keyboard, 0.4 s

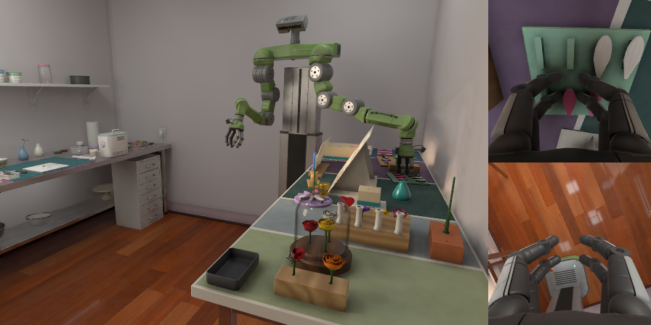R -67 322 1920, -21 93 -31, -70 8 71, 31, tips 18 -24 146, 18 23 147, -18 23 147, -18 -23 147. L 819 409 1587, 5 100 -1, -21 0 -98, 24, tips 18 20 147, 18 -20 146, -18 -20 147, -18 20 147. Base. Camera 437, 0 22 98, 100 -1 0

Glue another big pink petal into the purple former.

L> x4 thumb 0 -2 -1 index 0 2 0 middle 0 3 -1 ring 0 -2 -1
